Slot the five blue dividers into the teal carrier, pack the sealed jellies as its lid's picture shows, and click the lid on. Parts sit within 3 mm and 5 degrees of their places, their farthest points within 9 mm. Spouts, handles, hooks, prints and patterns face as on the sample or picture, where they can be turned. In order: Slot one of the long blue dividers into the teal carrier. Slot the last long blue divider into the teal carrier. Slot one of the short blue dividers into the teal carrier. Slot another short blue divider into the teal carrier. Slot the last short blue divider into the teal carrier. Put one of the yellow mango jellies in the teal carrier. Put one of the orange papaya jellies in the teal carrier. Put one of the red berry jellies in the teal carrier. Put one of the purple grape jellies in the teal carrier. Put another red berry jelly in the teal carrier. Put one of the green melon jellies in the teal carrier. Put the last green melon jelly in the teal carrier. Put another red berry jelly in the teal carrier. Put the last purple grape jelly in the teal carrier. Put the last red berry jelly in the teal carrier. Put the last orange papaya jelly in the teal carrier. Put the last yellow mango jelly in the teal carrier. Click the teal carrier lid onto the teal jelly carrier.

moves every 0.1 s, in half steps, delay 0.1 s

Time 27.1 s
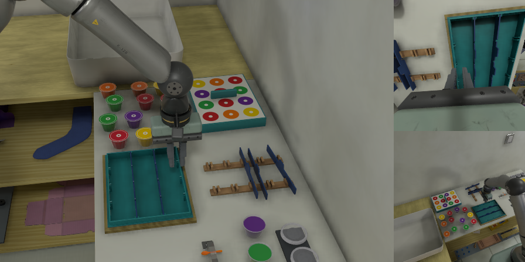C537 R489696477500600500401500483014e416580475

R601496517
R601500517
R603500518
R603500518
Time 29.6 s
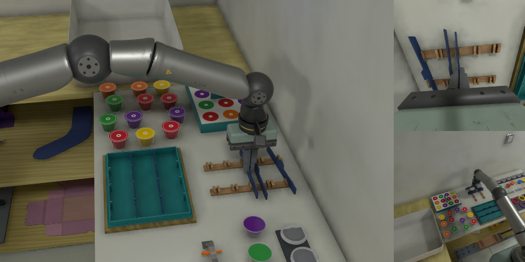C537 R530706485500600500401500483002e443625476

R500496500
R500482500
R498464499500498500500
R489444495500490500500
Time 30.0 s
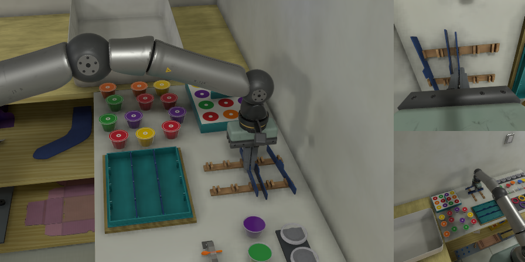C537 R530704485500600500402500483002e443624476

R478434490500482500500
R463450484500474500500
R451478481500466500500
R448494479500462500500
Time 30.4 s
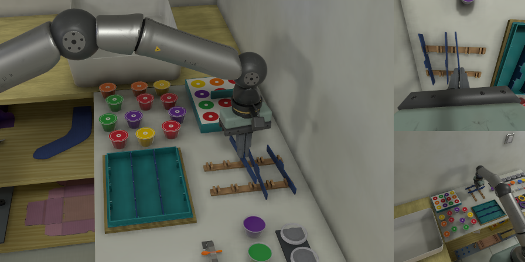C537 R524693482500600500406500467002e438611475

R448498478499460502500
R448502478499460502500
R448502479500462500500
R448502478500462500500
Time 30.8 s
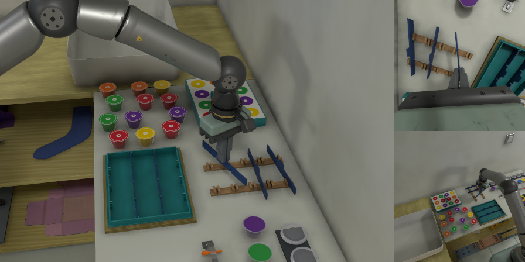C537 R513693477500600500420500441002e431597472

R448502478500462500500
R448502478499462502500
R448500479499462502500
R451502476500462500500
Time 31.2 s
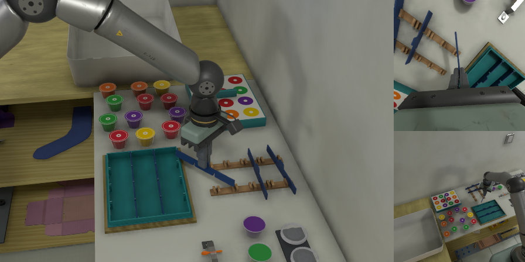C537 R501693472500600500440500420002e425588468

R448502478500460500500
R448502478499462502500
R448502478499462502500
R448502478500462500500
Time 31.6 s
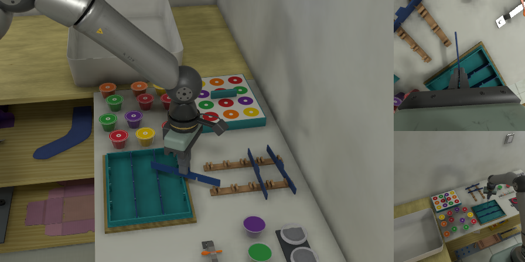C537 R490693467500600500466500406002e419580463

R448502478500462500500
R450502478500462500500
R450506478499462502500
R448512478499462502500
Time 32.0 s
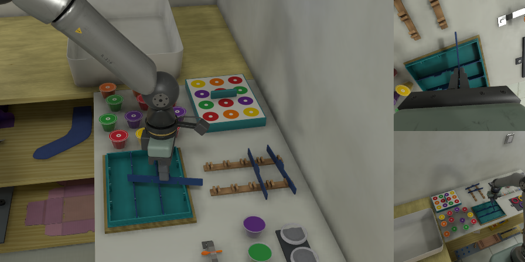C537 R478694462501600500496500400002e412575458

R453520481500464500500
R470524488500478500500
R489524495500492500500
R498518499
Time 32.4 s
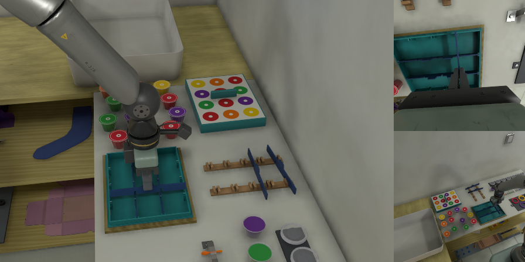C537 R470698459500600500517500401002e409572454

R498508499
R500502500
hold
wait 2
R500506500
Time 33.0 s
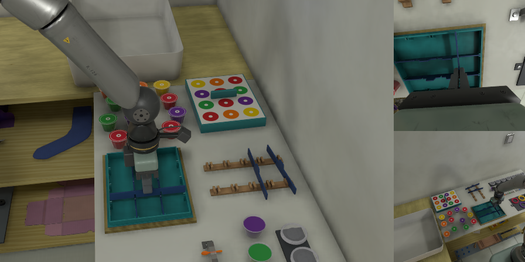C537 R470700459500600500517500401002e410573454

R498512499
R498518499
R500520500
R500520500
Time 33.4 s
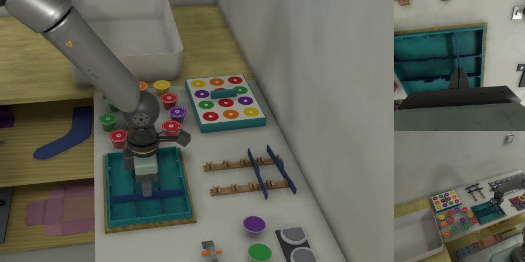C537 R470703459500600500517500401002e412574454

R500520500
R500518500
R500514500
R500516500
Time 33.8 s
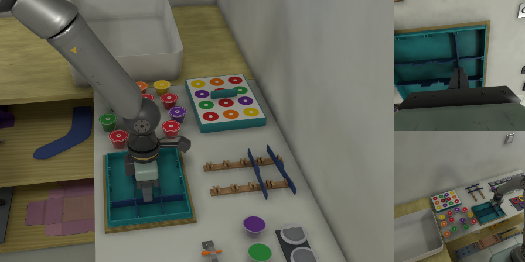C537 R470707458500600500517500401002e414577454

R500522500
R500516500
R500508500
R500506500
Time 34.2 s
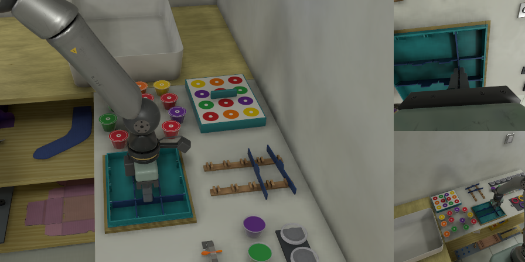C537 R470707458500600500517500401002e415577454

hold
hold
R500506500499500502518
hold
hold
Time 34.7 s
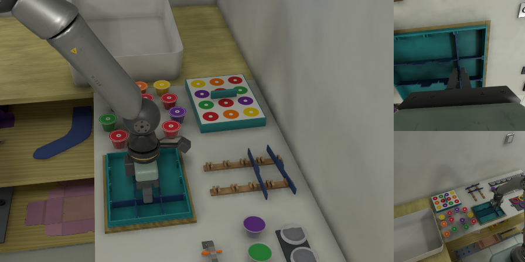C537 R470708458500600500517500401020e415577454

R500500500500500500500
R500490500
R500474500
R509458505500506500500
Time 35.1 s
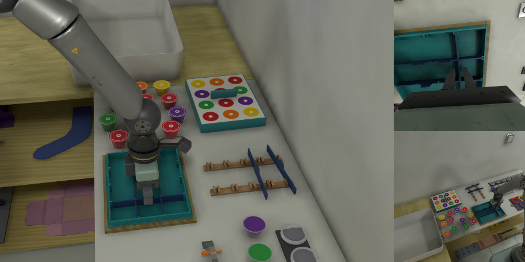C537 R470706458500600500517500401020e414577454

R528448510501518498500
R543456516501530498500
R551472520500536500500
R556488522500538500500
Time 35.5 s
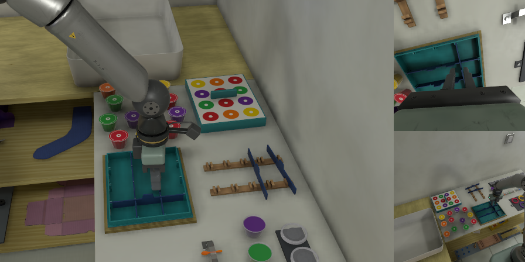C537 R478696462500600500497500400020e412575457

R558496522501538498500
R556498522501538498500
R556500522501538498500
R556500522501538498500
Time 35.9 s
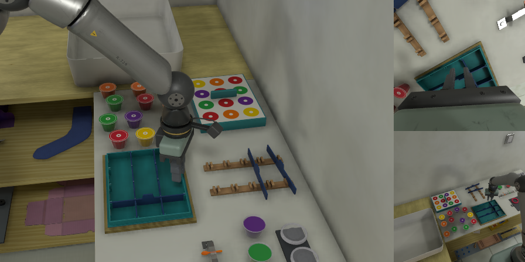C537 R489695466501600500472500404020e417579461

R556500522502538499500
R556500522502538499500
R556500522501538498500
R556498522501538498500
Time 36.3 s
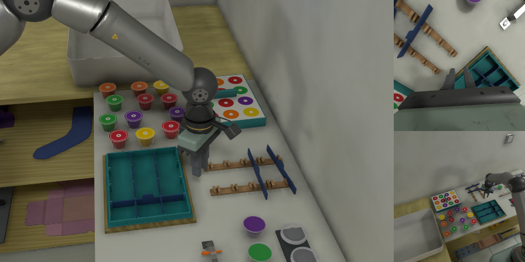C537 R502695471502600501445502416020e424586466

R556498522501538498500
R555500519501538498500
R556500522502538499500
R556498522502538499500
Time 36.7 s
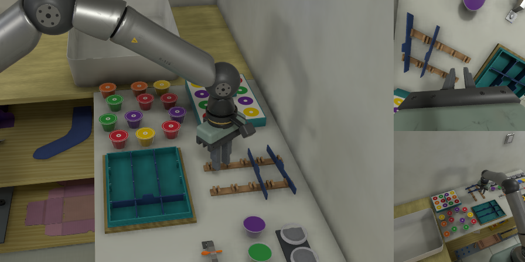C537 R514695475503600500423502436020e430595471

R556500522501538498500
R556500522501538498500
R557502520503538497500
R555506519503536497500
